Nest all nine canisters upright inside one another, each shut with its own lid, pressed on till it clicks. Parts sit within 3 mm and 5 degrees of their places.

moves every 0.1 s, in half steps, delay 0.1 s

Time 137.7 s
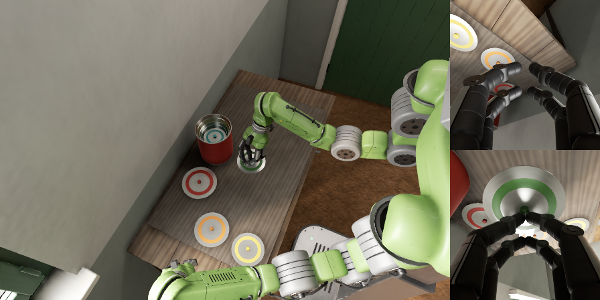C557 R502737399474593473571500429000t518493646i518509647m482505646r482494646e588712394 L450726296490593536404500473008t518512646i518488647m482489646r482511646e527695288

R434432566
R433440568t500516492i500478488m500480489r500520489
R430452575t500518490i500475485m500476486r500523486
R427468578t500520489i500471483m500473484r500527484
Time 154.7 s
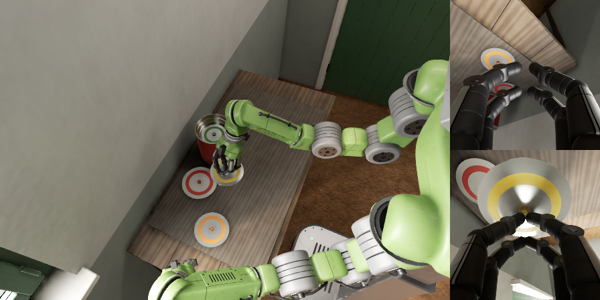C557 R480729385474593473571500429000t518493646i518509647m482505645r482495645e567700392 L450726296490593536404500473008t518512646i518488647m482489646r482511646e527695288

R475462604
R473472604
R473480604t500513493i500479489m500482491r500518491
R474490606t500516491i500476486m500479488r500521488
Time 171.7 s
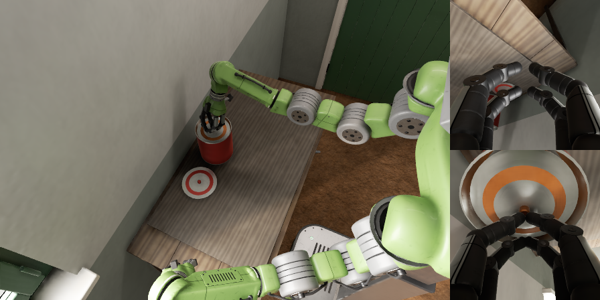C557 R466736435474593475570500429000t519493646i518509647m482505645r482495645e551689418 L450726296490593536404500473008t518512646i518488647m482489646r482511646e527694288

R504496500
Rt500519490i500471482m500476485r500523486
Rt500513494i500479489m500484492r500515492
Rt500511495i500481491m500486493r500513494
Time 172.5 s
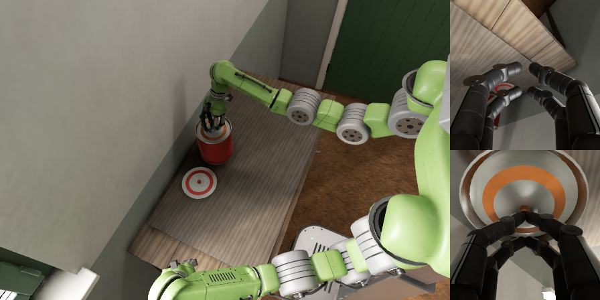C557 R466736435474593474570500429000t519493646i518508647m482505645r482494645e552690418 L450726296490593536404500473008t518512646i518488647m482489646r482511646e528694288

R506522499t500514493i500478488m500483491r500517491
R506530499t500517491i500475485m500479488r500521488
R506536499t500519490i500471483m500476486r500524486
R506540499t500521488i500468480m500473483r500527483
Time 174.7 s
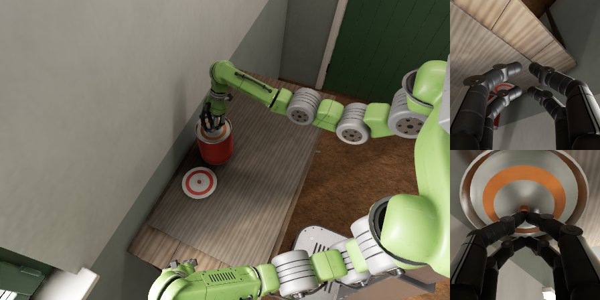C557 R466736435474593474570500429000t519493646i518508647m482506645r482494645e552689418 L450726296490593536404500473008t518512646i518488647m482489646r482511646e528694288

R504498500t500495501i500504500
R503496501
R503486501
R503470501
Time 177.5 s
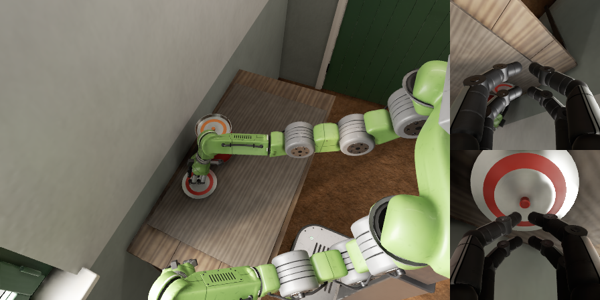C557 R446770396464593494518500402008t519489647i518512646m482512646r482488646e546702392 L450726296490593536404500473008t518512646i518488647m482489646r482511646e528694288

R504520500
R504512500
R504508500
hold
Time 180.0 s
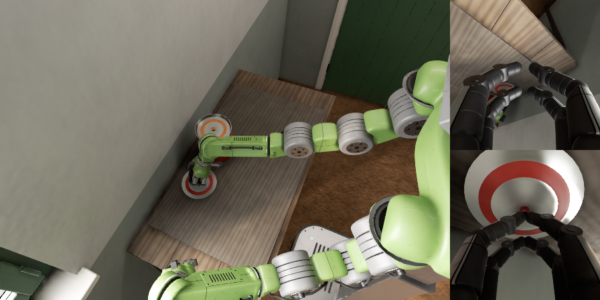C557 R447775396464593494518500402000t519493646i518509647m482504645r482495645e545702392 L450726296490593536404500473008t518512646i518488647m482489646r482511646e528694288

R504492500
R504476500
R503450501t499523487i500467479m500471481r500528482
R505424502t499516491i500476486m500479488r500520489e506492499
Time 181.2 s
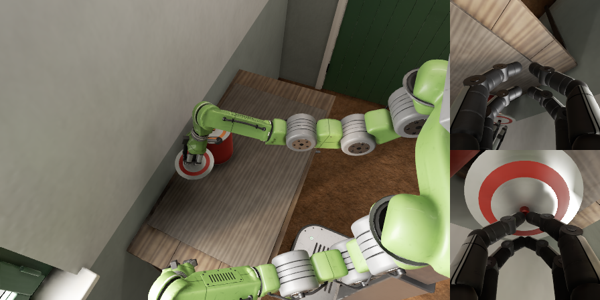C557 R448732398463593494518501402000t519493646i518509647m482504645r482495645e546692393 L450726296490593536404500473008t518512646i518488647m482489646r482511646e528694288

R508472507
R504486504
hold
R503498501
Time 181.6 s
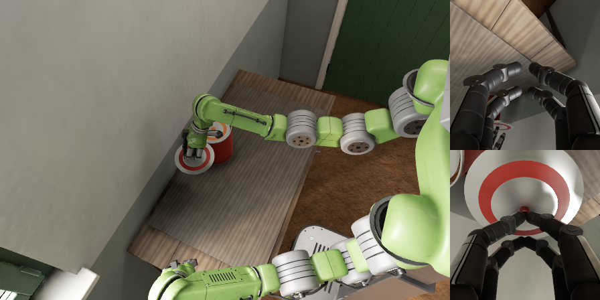C557 R449727400463593494518500402000t519494646i518509647m482504645r482495645e546689394 L450726296490593536404500473008t518512646i518488647m482489646r482511646e528694288

hold
R504498500
R506494504
R511482513
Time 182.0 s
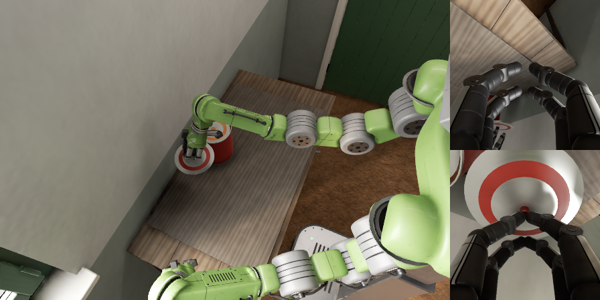C557 R448727400464593494518500402000t519494646i518509647m482504645r482495645e546689394 L450726296490593536404500473008t518512646i518488647m482489646r482511646e528694288

R517466530
R528460557
R541462583
R549476599
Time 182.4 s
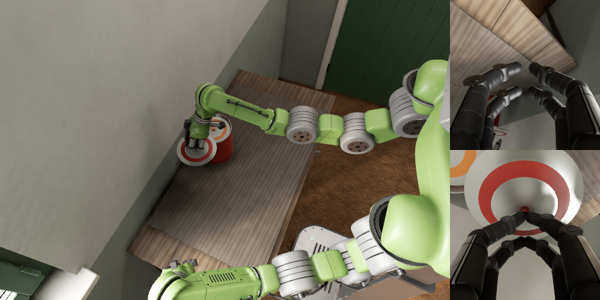C557 R452721408463593494518501402000t519494646i518509647m482504645r482495645e547688397 L450726296490593536404500473008t518512646i518488647m482489646r482511646e528694288

R549490603
R547508600
R542520589
R534534568t499522486i500467478m500472481r500529481
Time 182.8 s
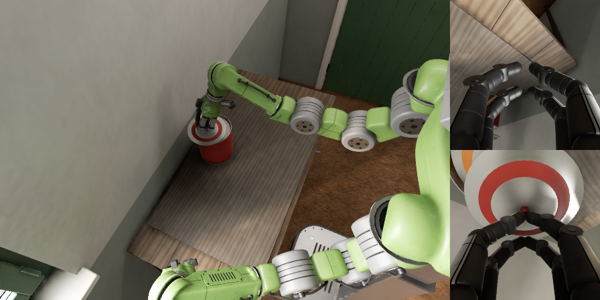C557 R462720428463593493518500402000t519494646i518509647m482504645r482495645e552689407 L450726296490593536404500473008t518512646i518488647m482489646r482511646e528694288

R526544548t499516492i500476486m500480489r500520489
R514542524t499512494i500482490m500486493r500514493
R507532510500502500500
R503522501
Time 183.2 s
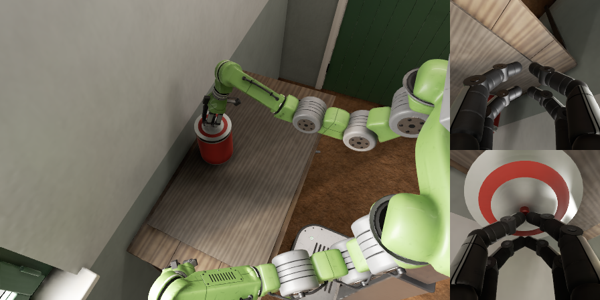C557 R465729437464593493518500402000t519494646i518509647m482505646r482494646e556694412 L450726296490593536404500473008t518512646i518488647m482489646r482511646e528694288

R504520500
R506520499
R506520499
R506526499t500513494i500480490m500484492r500516492
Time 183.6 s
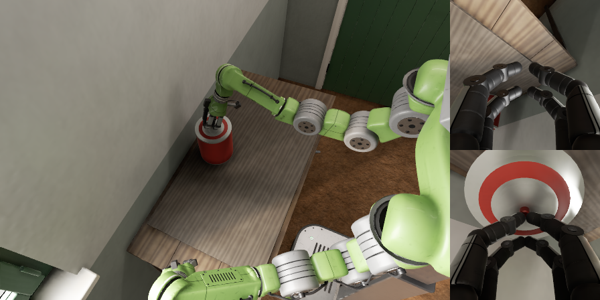C557 R465732437463593494518500402000t518493646i518509647m482505646r482494646e557696412 L450726296490593536404500473008t518512646i518488647m482489646r482511646e528694288

R506532499t500516492i500477488m500480489r500520489
R506534499t500518490i500473485m500477486r500523486
Rt500520489i500470483m500474484r500526484
Rt501523487i500467479m500471481r500529481
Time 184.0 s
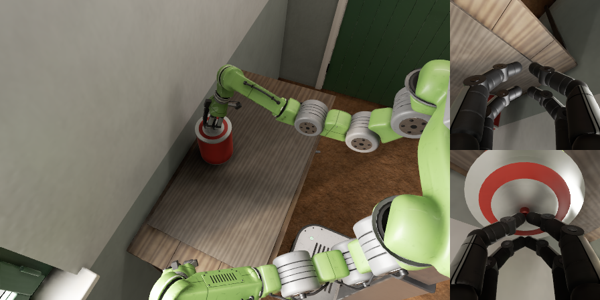C557 R466732437462592495517501402000t518493646i518509647m482504645r482494645e557697412 L450726296490593536404500473008t518512646i518488647m482489646r482511646e528694288

Rt501525485i500464476m500468478r500532478
R504530500
R504520500
R504510500
R504502500
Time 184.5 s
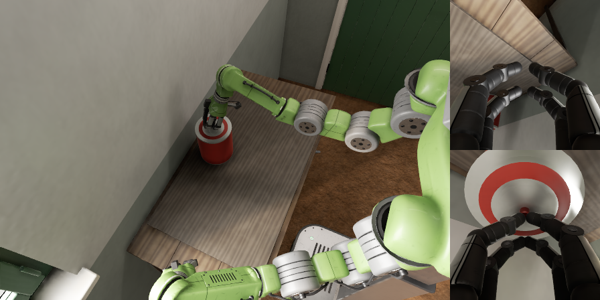C557 R466732437463593494518501402000t518493646i518509647m482504645r482495645e557697412 L450726296490593536404500473008t518512646i518488647m482489646r482511646e527694288

R506494499
R506494499
hold
Rt500522487i500467479m500472481r500529482
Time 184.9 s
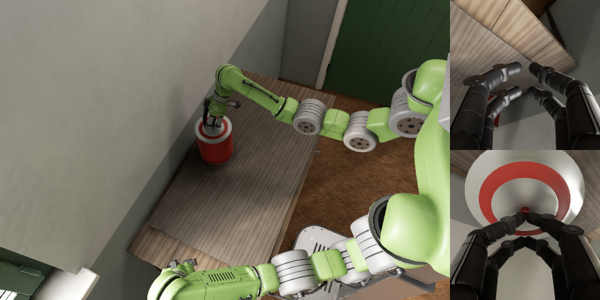C557 R466732437464593494518500402000t519494646i518509647m482504645r482495645e557696412 L450726296490593536404500473008t518512646i518488647m482489646r482511646e528694288

Rt500523486i500466477m500470479r500530480
R504494500t500525485i500464476m500469478r500532479
R504484500
R504472500
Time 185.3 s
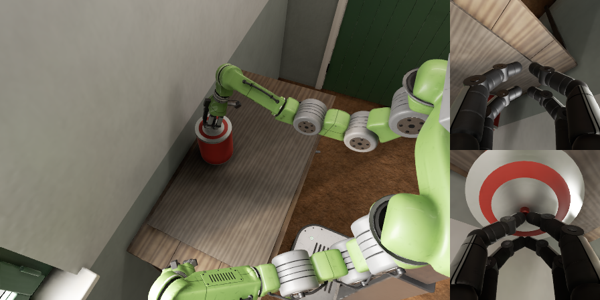C557 R466732437463593494518500402000t519494646i518509647m482504645r482495645e557696412 L450726296490593536404500473008t518512646i518488647m482489646r482511646e528694288

R505464497t500519489i500471483m500476485r500525485
R509462491t499513494i500480490m500484492r500516492
R516466474t499511495i500482491m500486493r500514493
R524472455
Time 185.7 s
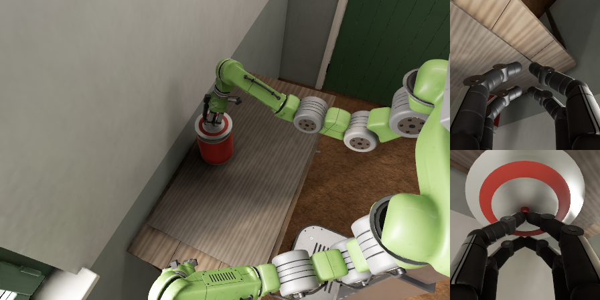C557 R467725436463593494518500402000t519494646i518509647m482505645r482494645e557693411 L450726296490593536404500473008t518512646i518488647m482489646r482511646e528694288

R536486433t500513494i500480490m500484492r500516492
R542498423t500516492i500477487m500480489r500520489
R542508423t500518490i500473484m500477486r500523486
R536510433t500520489i500470482m500474484r500526484
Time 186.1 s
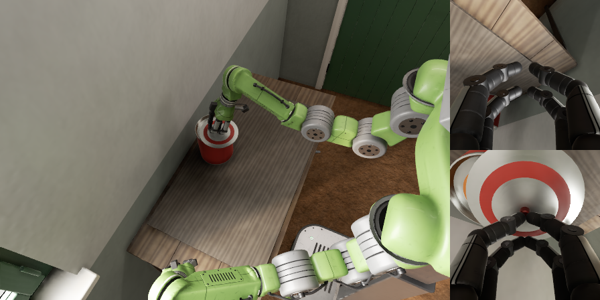C557 R473722422463593494517501402000t518494646i518509647m482504646r482494645e562697405 L450726296490593536404500473008t518512646i518488647m482489646r482511646e528694288

R527510451t500522487i500467479m500471481r500529481
R519506471t500525485i500464476m500468478r500532479
R511504486t500522487i500467479m500471481r500529482
Rt500516492i500475487m500480489r500521489
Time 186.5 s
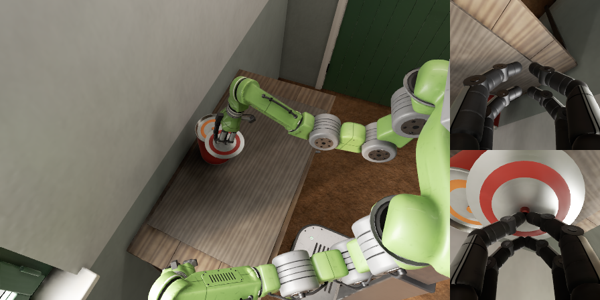C557 R478724413463593494517500402000t519494646i518509647m482504645r482495645e568701399 L450726296490593536404500473008t518512646i518488647m482489646r482511646e528694288

Rt500512494i500482491m500486493r500514493
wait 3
R503498501
hold
R503500501
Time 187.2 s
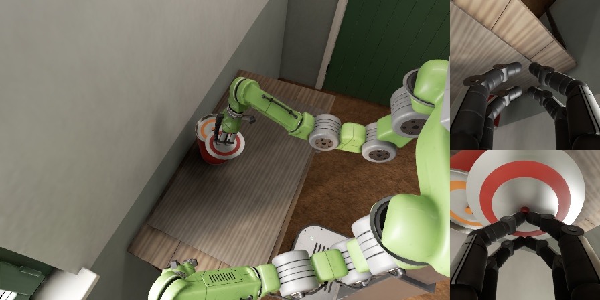C557 R478724412463593494518500402000t519494646i518509647m482505646r482494645e568701399 L450726296490593536404500473008t518512646i518488647m482489646r482511646e528694288

hold
hold
R503498501
R500496509
R495490521
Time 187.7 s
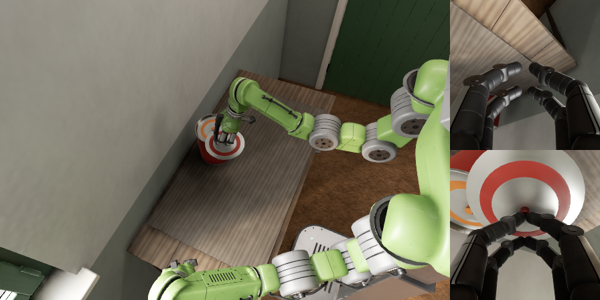C557 R478725412463593494518500402000t519494646i518509647m482505646r482494645e568701399 L450726296490593536404500473008t518512646i518488647m482489646r482511646e528694288

R486486536
R480486546
R482490545
R485492534t499513494i500480490m500484492r500517492
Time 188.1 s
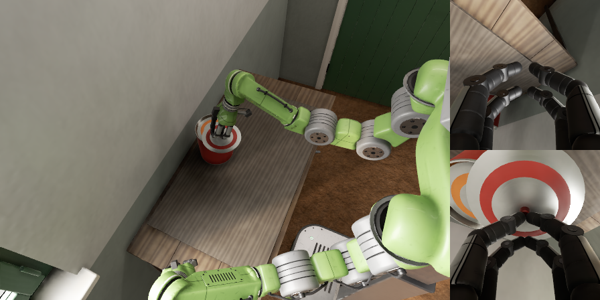C557 R474722420464593493518500402000t519494646i518509647m482505646r482494645e564698402 L450726296490593536404500473008t518512646i518488647m482489646r482511646e528694288

R495494521t499512494i500482491m500485492r500515493
hold
hold
hold
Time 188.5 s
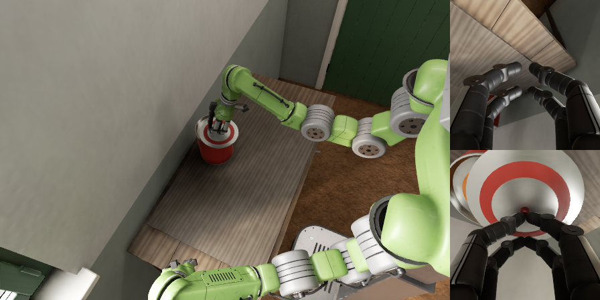C557 R473722423464593493518500402000t518494646i518509647m482505646r482494646e562696405 L450726296490593536404500473008t518512646i518488647m482489646r482511646e528694288

hold
R492498520e484498512 Le496498502
R484498539
R475506557
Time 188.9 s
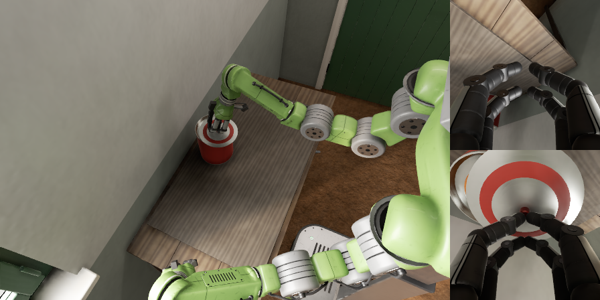C557 R471722426464593494518500402000t518494646i518509647m482505646r482494646e561696405 L450726296490593536404500473008t518512646i518488647m482489646r482511646e528694288

R472518561t500514493i500478489m500482490r500518490
R481530547t500517491i500475486m500479488r500522488
R492534529t500519489i500472483m500475485r500525485
R499530512t500521487i500469480m500472482r500528482
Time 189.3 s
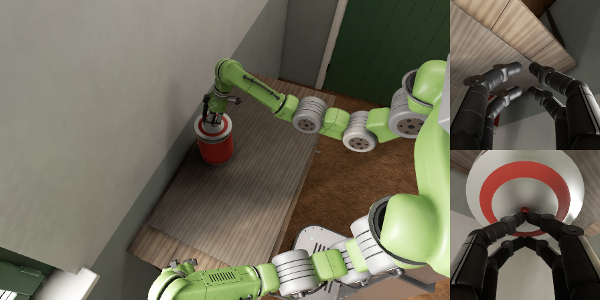C557 R466727436464593493518500402000t518494646i518509647m482504646r482494645e556693411 L450726296490593536404500473008t518512646i518488647m482489646r482511646e528694288

R502520504t500520489i500470482m500474484r500526484
R504518500t500514493i500479489m500483491r500517491
R504518498t500512494i500482491m500486492r500514493
R504520500
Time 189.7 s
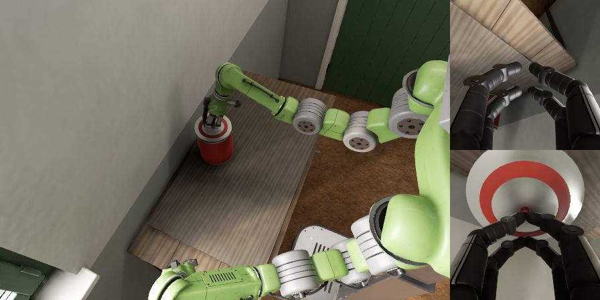C557 R466731437463593493518500402000t519494646i518509647m482504646r482494645e556696412 L450726296490593536404500473008t518512646i518488647m482489646r482511646e528694288

R504520500
R506526499t500513494i500480490m500483492r500516492
R506534499t500515492i500476487m500480489r500520489
Rt500518491i500473485m500477487r500523487
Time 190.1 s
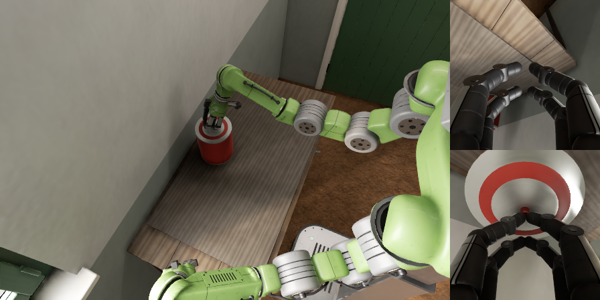C557 R466732437462592494518501402000t518494646i518510647m482505645r482494645e557697412 L450726296490593536404500473008t518512646i518488647m482489646r482511646e528694288

Rt500520489i500470482m500474484r500526484
Rt500522487i500467479m500471481r500529481
Rt500524485i500464476m500468478r500532479
hold
R504522500
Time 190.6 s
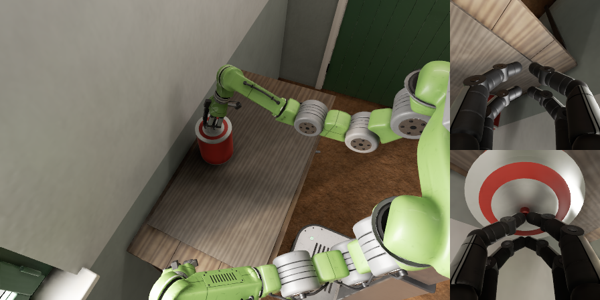C557 R466732437462592494518501402000t518494646i518509647m482504645r482495645e557697412 L450726296490593536404500473008t518512646i518488647m482489646r482511646e527694288

R503510501
R503500501
R503494501
hold
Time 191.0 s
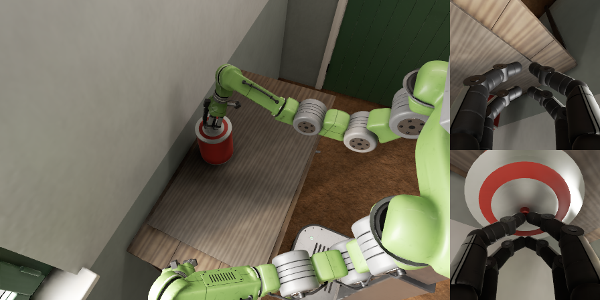C557 R466732437464593494518500402000t518494646i518509647m482504645r482495645e556696412 L450726296490593536404500473008t518512646i518488647m482489646r482511646e527694288

R504492500t500519490i500471483m500475485r500524486
Rt500520489i500470482m500474484r500525485
R504496500t500514493i500478488m500482490r500518490
R504496500t500512495i500482491m500486493r500514493
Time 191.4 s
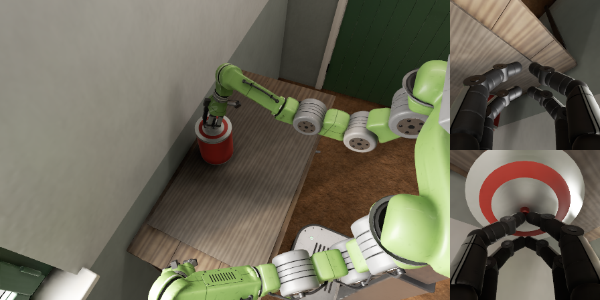C557 R466732437464593494518500402000t519494646i518509647m482504645r482495645e557696412 L450726296490593536404500473008t518512646i518488647m482489646r482511646e528694288

R503486501
R503474501
R504464498
R508462489
